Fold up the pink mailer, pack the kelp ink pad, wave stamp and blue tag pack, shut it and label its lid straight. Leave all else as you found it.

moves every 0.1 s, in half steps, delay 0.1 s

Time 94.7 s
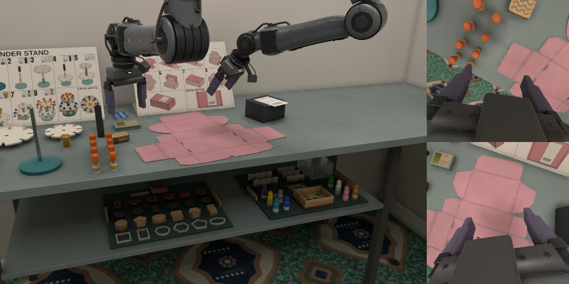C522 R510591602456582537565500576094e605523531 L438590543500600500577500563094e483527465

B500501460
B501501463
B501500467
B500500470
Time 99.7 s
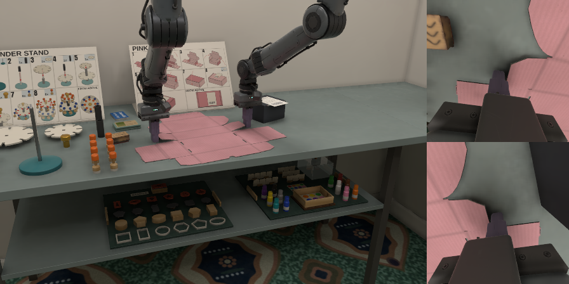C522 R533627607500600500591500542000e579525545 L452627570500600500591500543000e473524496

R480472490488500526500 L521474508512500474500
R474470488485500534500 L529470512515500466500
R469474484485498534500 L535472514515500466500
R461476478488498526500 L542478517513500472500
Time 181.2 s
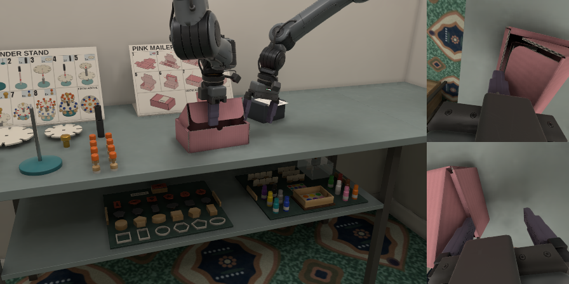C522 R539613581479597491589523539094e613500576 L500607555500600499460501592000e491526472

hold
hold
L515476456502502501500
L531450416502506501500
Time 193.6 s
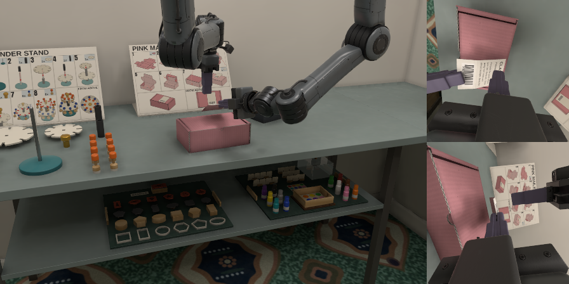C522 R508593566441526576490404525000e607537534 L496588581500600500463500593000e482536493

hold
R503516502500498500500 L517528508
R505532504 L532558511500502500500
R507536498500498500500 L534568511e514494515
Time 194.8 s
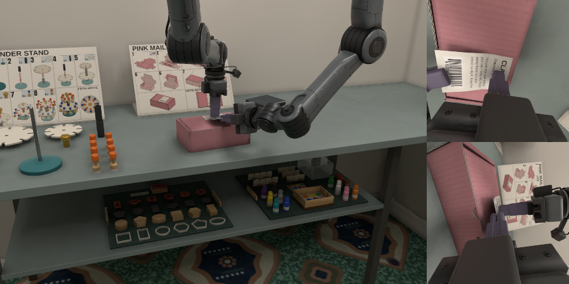C522 R510604565440526576490404525000e603538529 L503609583500600500463500593000e486534497

R501500498500500500513
hold
R501498498
hold
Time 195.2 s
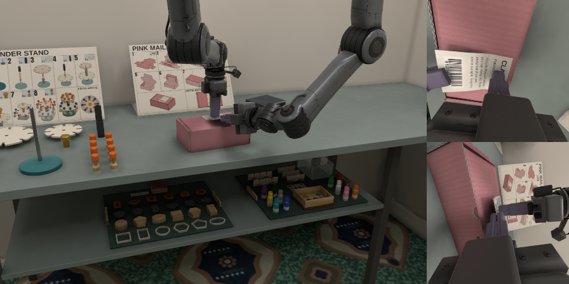C522 R510605565440526576490404525000e603538529 L503609583500600500463500593000e486534497

L500518500
hold
hold
R507498490
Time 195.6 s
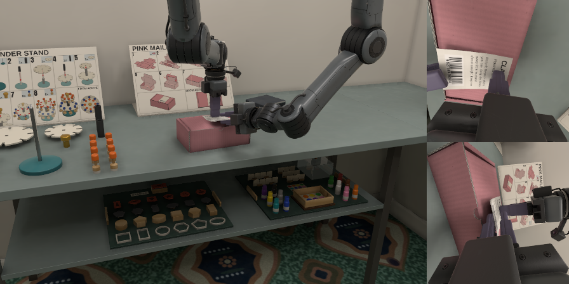C522 R510604564440526576490404525013e603538529 L503609584500600500463500593000e486534497

R516498479
R525498464
R532494454
R535484464e538494479
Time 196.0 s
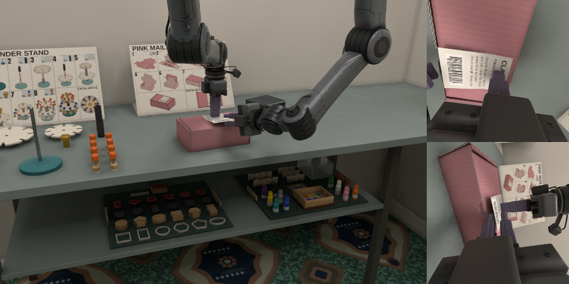C522 R513604558440526576490404525013e606538527 L503609584500600500463500593000e486534497

R540472483500500500540e555490487 L499514494
R559458505500500500540e577480501 L501496488
R575448517500500500540e593468513 L506478479
R582444521500500500540 L516482462
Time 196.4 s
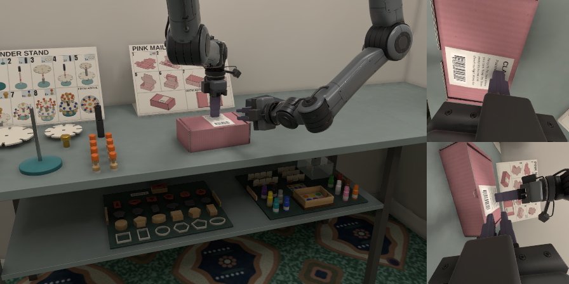C522 R525597556440527576489404526013e618536524 L503608582500600500463500593000e486535496

R576448522502500501540e583456520 L521502448
R546468512502500501540e550472507 L515524461
R516490502500500500540 L504532485
R498498503502500501537 L496522499
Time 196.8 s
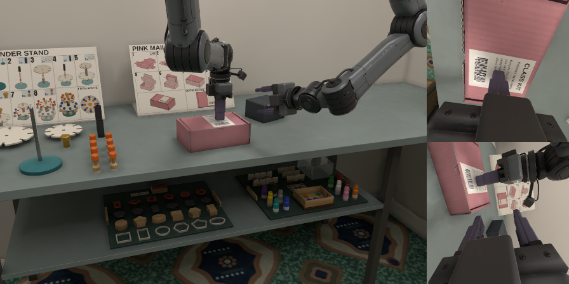C522 R538588559440527575489404526071e635527528 L507610574500600500463500593000e486537488

L496512499
L498492493
L502476484
L514480465
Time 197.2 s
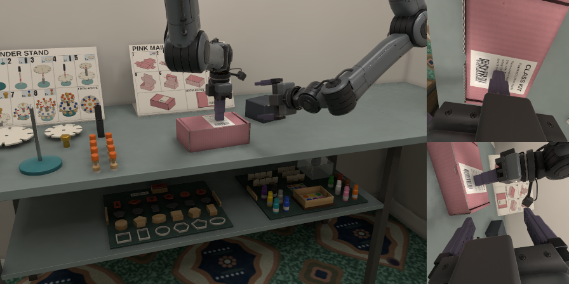C522 R538588559440526576490404525094e635528528 L507608573500600500463500593000e486537487

L521502448
L515524461
L504534488
L500522503
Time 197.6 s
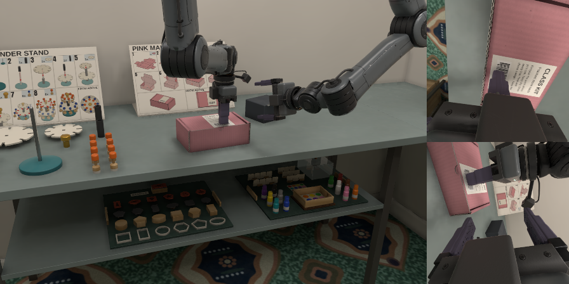C522 R537588559440526576490404525094e635527528 L510610565500600500463500593000e485539480

hold
R501502498
hold
hold
hold
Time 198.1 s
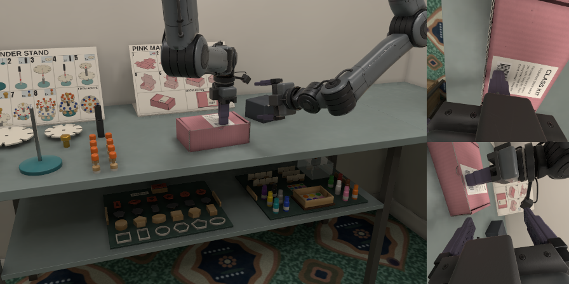C522 R537588559440526576490404525094e635528528 L510610566500600501463499593000e485539480

hold
hold
hold
R503500500
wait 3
L497472498
L492432501498500499540
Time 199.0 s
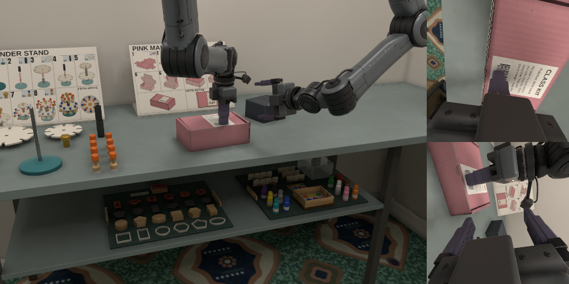C522 R538588560440526576490404525094e635528528 L510610566500600500463500593000e484539480

R498498499 L478410513500500500540
L464412521500500500540
R500500500 L456414525500500500540
L460422523499500502540e503496520
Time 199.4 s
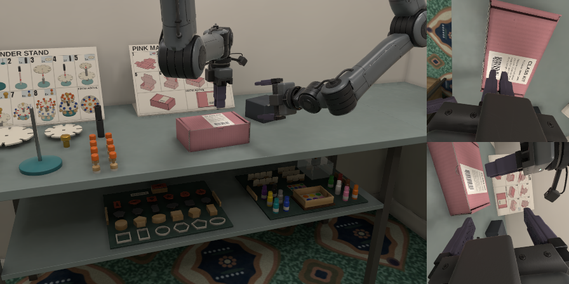C522 R538588559440526576490404525094e635528528 L505593568500600500463500593016e483539480

L475454514499500502540e506496515
L492486504498500499540e504498505
L500500500498500499535
hold
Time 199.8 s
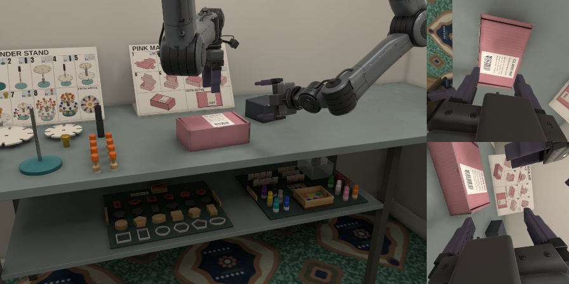C522 R538588559440526576490404525094e635527528 L499582571500600500463500593074e484538483

L500500500
hold
hold
hold
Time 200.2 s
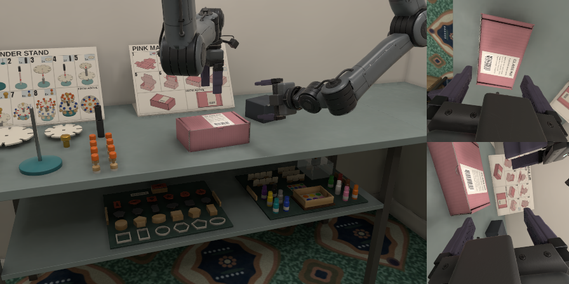C522 R538588559440526576490404525094e635527528 L499582571500600499463501593094e483538483

hold
hold
hold
hold
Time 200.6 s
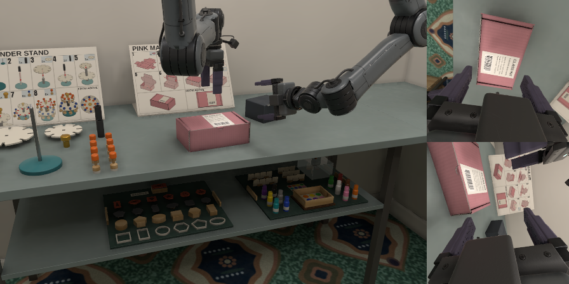C522 R538588559440526576490404525094e635527528 L499582571500600499463501593094e483538483

hold
hold
hold
hold
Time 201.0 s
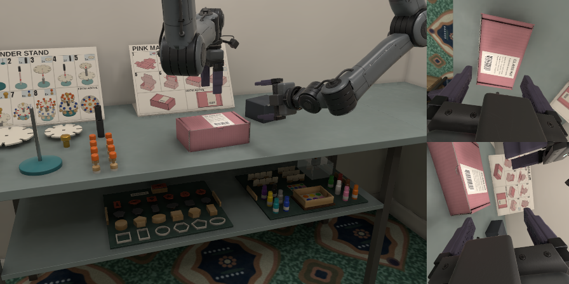C522 R538588559440526576490404525094e635527528 L499582571500600499463501593094e483538483

done
